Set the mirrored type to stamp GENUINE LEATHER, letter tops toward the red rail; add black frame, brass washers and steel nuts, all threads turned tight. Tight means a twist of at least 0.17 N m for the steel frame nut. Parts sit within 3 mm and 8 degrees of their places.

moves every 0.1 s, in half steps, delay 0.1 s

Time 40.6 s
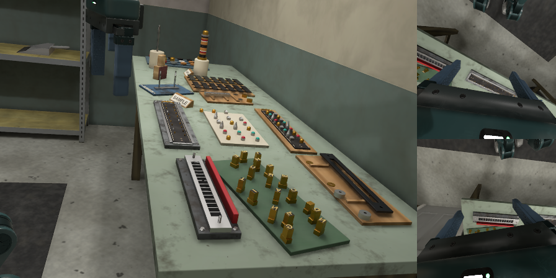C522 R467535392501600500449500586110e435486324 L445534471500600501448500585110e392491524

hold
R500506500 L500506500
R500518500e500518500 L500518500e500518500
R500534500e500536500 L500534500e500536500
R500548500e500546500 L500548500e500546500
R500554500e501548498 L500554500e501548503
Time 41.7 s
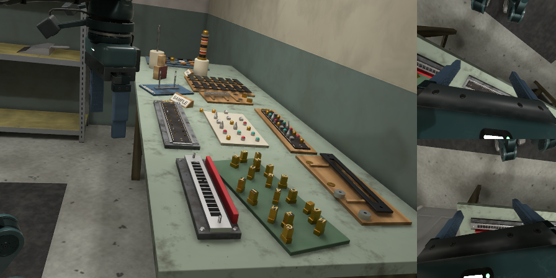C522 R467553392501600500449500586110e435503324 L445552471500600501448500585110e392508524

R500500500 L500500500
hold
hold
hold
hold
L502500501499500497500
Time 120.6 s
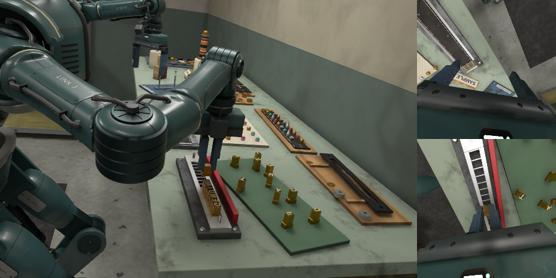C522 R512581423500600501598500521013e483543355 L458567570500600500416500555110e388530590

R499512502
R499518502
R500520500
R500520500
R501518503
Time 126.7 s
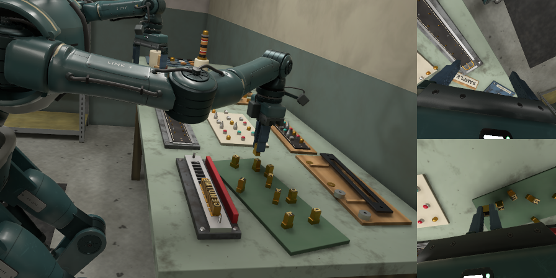C522 R544581464501600500536500407013e499539404 L458567570500600500416500555110e388530590

R429486423501412503500
R418496408501398503500e483502373
R414502402499392502500e473492373
R415502404499392504500
R421502411499400504500
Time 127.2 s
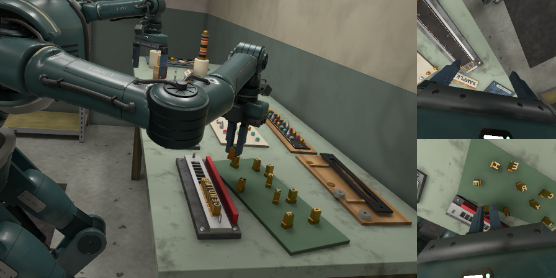C522 R523579440501600500596499471013e493539372 L458567570500600500416500555110e388530590

R431502424501414503500
R449504443499438502500
R468506466499462502500
R486506486499480502500
R497504497
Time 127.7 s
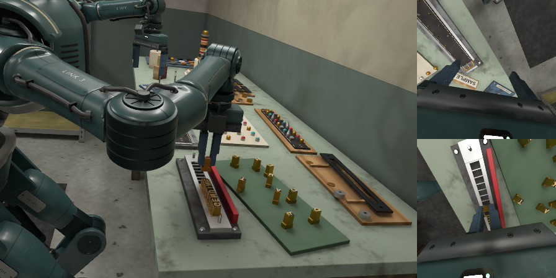C522 R512581427500600500598500521013e486540358 L458567570500600500416500555110e388530590

R500502500
hold
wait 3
R500506500
R500510500
R500516500
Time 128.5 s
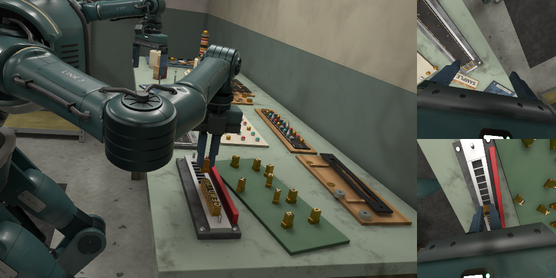C522 R512582427500600500598500521013e486540358 L458567570500600500416500555110e388530590

R498522499
R498522499
R500518500
R500514500
R500512500
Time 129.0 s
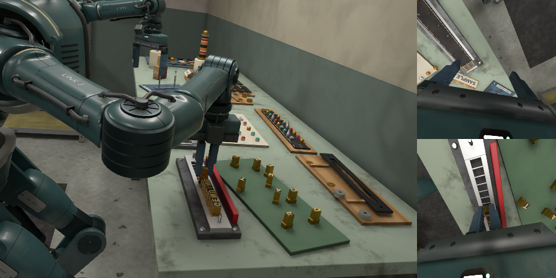C522 R511587427500600500598500521013e485543357 L458567570500600500416500555110e388530590

R500510500
R500510500
hold
hold
hold
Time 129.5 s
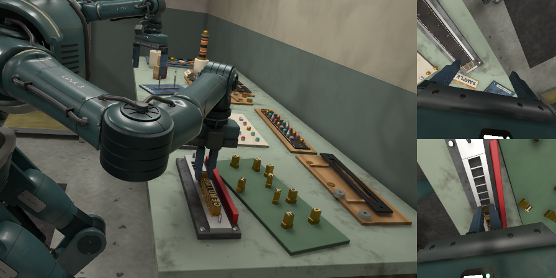C522 R512589427500600500598500521013e485543357 L458567570500600500416500555110e388530590

R500502500
R500506500498500499510
R500506500498500499509
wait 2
R498498499
R500490500
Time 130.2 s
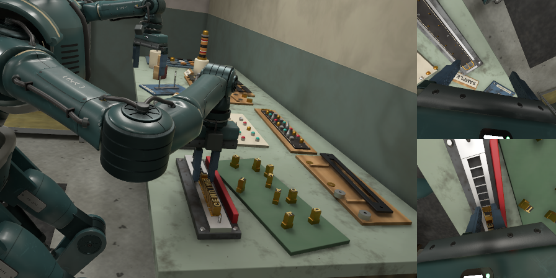C522 R511590427500600499598500521022e485544358 L458567570500600500416500555110e388530590

R504482501
R513472510500496500500
R531466519500492500500
R559474536502484501500
R586484553502476501500
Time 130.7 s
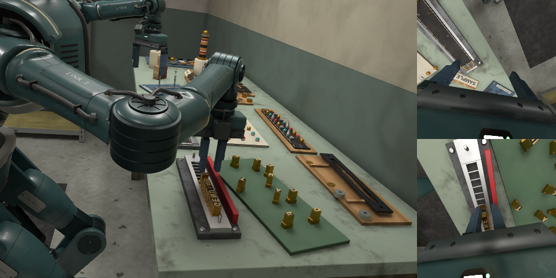C522 R518583431500600500596500527022e489541363 L458567570500600500416500555110e388530590

R604496564500470500500
R612502570501468498500
R605506565501468498500
R595506559499472497500
R569508542499480497500
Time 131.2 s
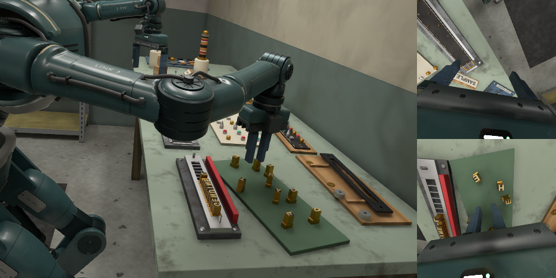C522 R545583448499600500585501552022e498538391 L458567570500600500416500555110e388530590

R547508527501486496500
R523506511
R507504503
hold
hold
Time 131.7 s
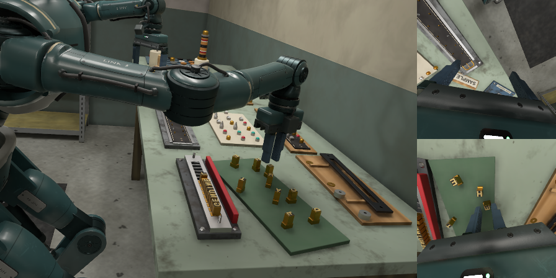C522 R551584452500600500582500557022e499537398 L458567570500600500416500555110e388530590

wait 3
R500502500
R502504501
R502510501
R500518500
R500522500
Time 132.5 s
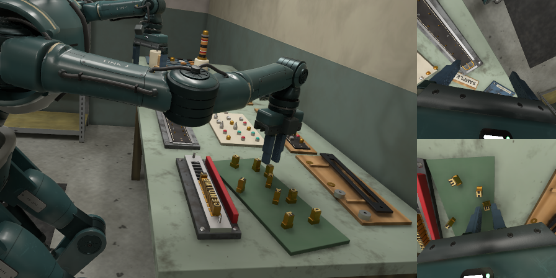C522 R551586452500600500582500557022e499538398 L458567570500600500416500555110e388530590

R500524500
R500518500
R500512500
R500506500
hold
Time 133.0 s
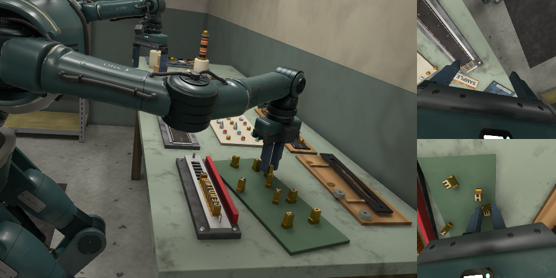C522 R551590452500600500582500557022e499540398 L458567570500600500416500555110e388530590

hold
R500500500499500502486
hold
hold
hold
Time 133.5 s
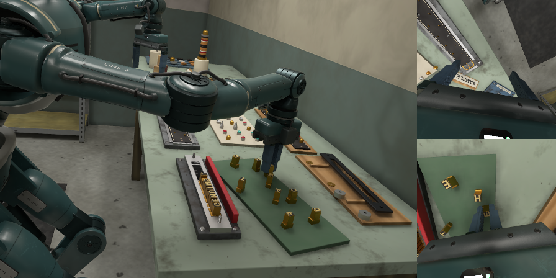C522 R551591452499600500582500557013e499540399 L458567570500600500416500555110e388530590

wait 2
R500488500
R498474499
R489458496501504498500
R475452488500508500500
R447458471500514500500
R418472457500522500500
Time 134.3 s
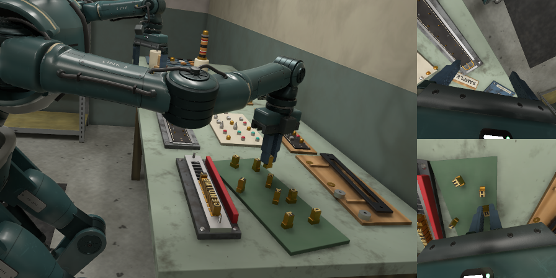C522 R548582450500600500584500554013e499537391 L458567570500600500416500555110e388530590

R395488446499530502500
R382498441501532503500
R385502442501532503500
R396504446499530504500
R425506462499522504500
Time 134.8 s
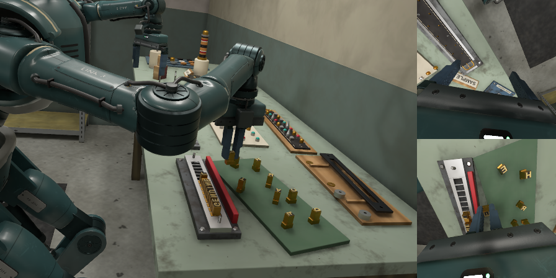C522 R520579435501600500596499529013e490540365 L458567570500600500416500555110e388530590

R452508475499514502500
R477506489
R493504497
hold
hold
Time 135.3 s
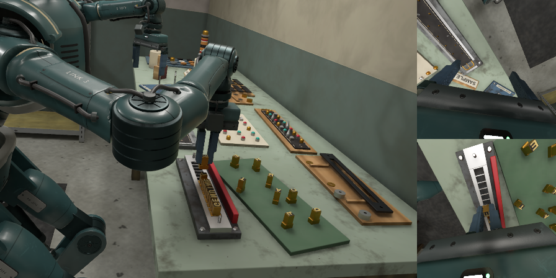C522 R511581431500600500598500521013e487541361 L458567570500600500416500555110e388530590

hold
hold
R500500500
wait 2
R500504500
R500510500
R500518500
R500522500
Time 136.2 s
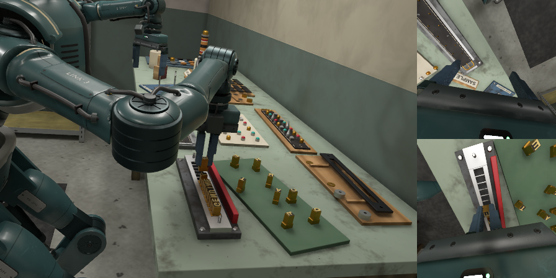C522 R511583431500600500598500521013e487542361 L458567570500600500416500555110e388530590

R500520500
R500518500
R500516500
R499512497
R500508500
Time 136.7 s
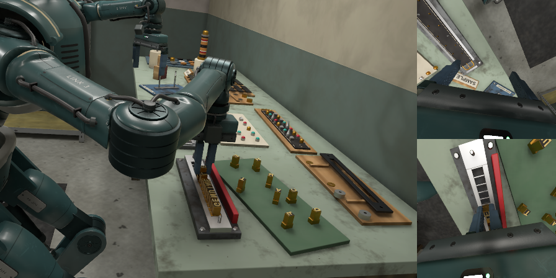C522 R511588431500600500598500521013e487544360 L458567570500600500416500555110e388530590

R500508500
hold
hold
hold
R500502500
R500506500500500500510
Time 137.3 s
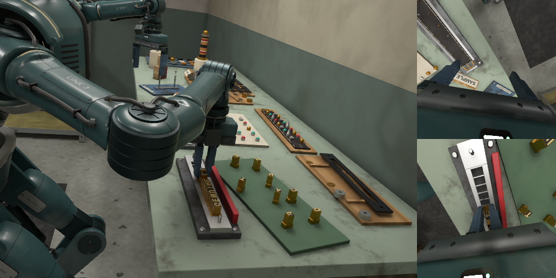C522 R511589431500600500598500521013e487544360 L458567570500600500416500555110e388530590

R500506500500500500509
hold
hold
R500498500
R500492500
R500482500500502500500
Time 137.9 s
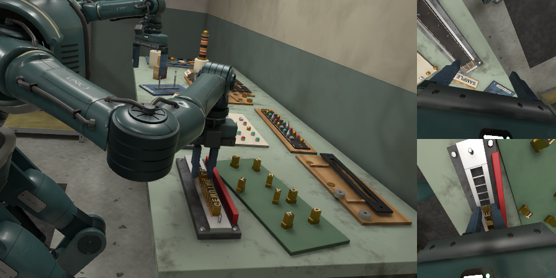C522 R511589431500600500598500521022e487544360 L458567570500600500416500555110e388530590

R507472498500512500500
R519466497500526500500
R538470491500550500500
R553482486500574500500
R565492483498594499500
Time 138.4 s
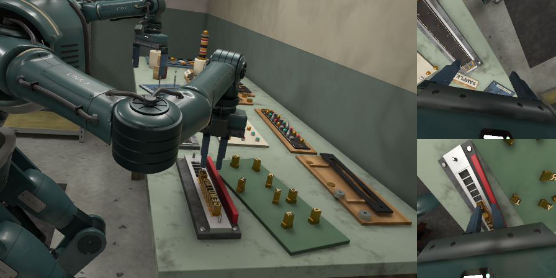C522 R518582429500600500599500485022e488542361 L458567570500600500416500555110e388530590

R574500482498606499500e509492514
R576502482500608500500
R576504482499608497500
R576504481499612497500
R575502480499608497500
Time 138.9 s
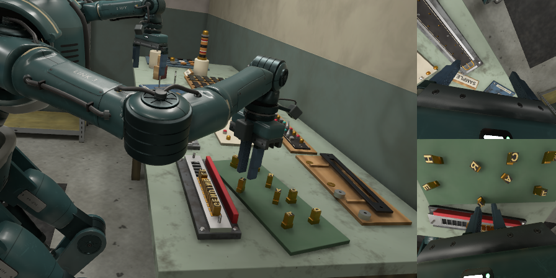C522 R538583424499600500541500409022e491541367 L458567570500600500416500555110e388530590

R569502482499600497500
R560504485501586498500
R545506490501564498500
R526506493498540499500
R512504496498520499500
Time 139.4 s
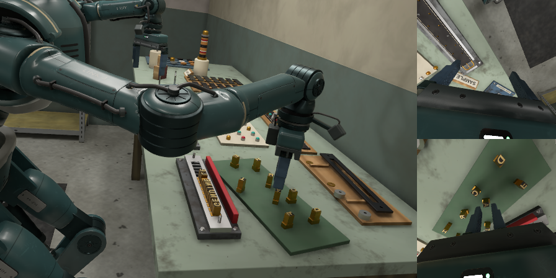C522 R552584421500600500473500404022e494540374 L458567570500600500416500555110e388530590

R504504500
hold
hold
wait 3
R498502499
R498504499
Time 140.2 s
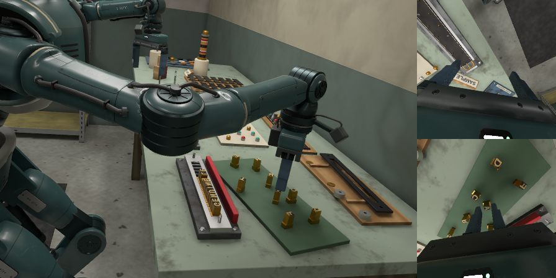C522 R552584421500600500470500405022e494541374 L458567570500600500416500555110e388530590

R500510500
R500518500
R500524500
R500524500
R500520500
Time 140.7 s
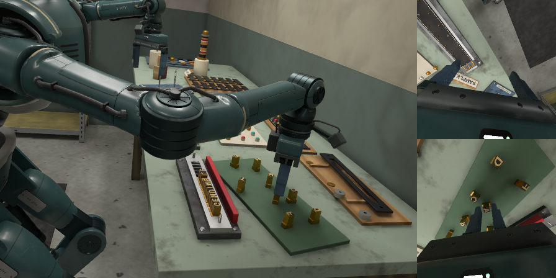C522 R552588420500600500470500405022e494543374 L458567570500600500416500555110e388530590

R500512500
hold
hold
R499500502500500500486
hold
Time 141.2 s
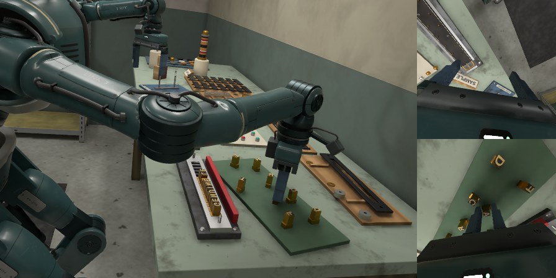C522 R552591420500600500470500405022e493543374 L458567570500600500416500555110e388530590

hold
hold
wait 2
R500490500
R500476500500498500500
R495460502500490500500
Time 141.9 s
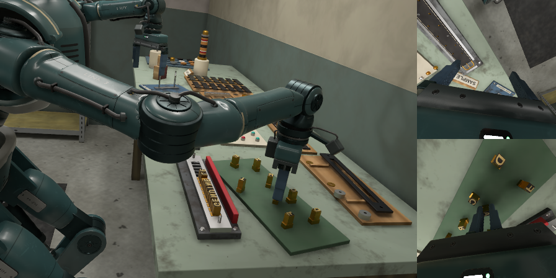C522 R552589421500600500470500405013e494542374 L458567570500600500416500555110e388530590

R485450505500478500500
R468458511500454500500
R451470515502430501500
R436486520501410503500
R426496525499396502500
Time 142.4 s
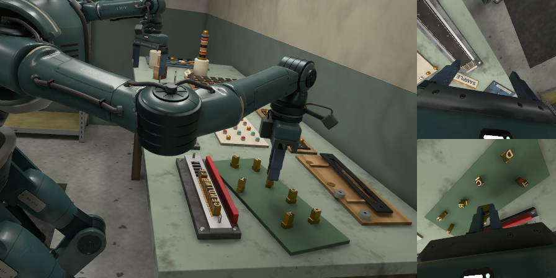C522 R544579423500600500512500401013e492539369 L458567570500600500416500555110e388530590

R421502527499390502500
R420502524501388503500
R421500525501386503500
R423500526502390501500
R428502525502398501500
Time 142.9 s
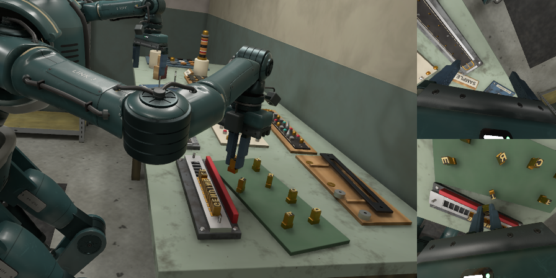C522 R523579430500600500591499459013e489540364 L458567570500600500416500555110e388530590

R436502520499410502500
R454504514499434502500
R472506511501460503500
R488506504502480501500
R497504501500494500500
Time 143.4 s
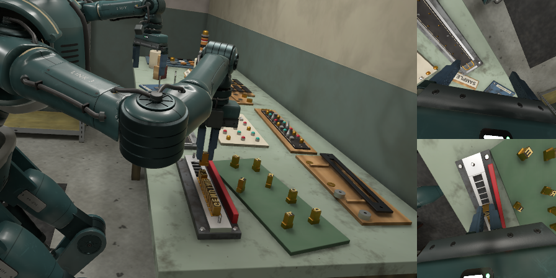C522 R510581434500600500598500520013e489541363 L458567570500600500416500555110e388530590

hold
hold
hold
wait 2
R500504500
R499510502
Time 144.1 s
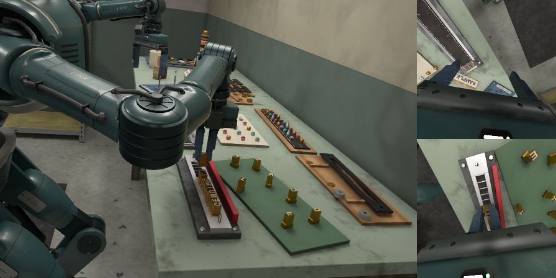C522 R510581434500600500598500521013e489542364 L458567570500600500416500555110e388530590

R497518501
R500522500
R500522500
R500518500
R500514500
